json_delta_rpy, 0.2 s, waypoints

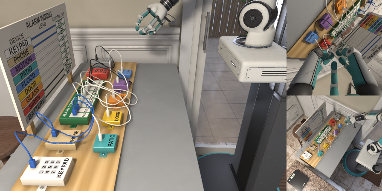R 520 -157 1108, 71 23 -67, 71 -16 69, 21, tips 0 -13 142, 20 -7 146, 13 16 147, -13 17 147, -17 -9 145. Base. Camera 459 944 1377, 4 -87 -49, -100 -4 -1

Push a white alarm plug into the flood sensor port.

{"arm": {"position": {"x": -19.2, "y": 22.4, "z": 10.2}, "rotation": {"roll": -0.4, "pitch": -0.2, "yaw": 0.7}, "grip": 0.30, "thumb": {"thumb_x": 0.0, "thumb_y": -18.2, "thumb_z": 3.4}, "index": {"index_x": 11.0, "index_y": -3.5, "index_z": 0.0}, "middle": {"middle_x": 7.0, "middle_y": 10.4, "middle_z": 0.4}, "ring": {"ring_x": -7.0, "ring_y": 9.5, "ring_z": 0.0}, "little": {"little_x": -15.1, "little_y": -2.3, "little_z": 1.5}}, "base": {"forward": 0.1, "left": -0.8, "turn_left": 0.0}}
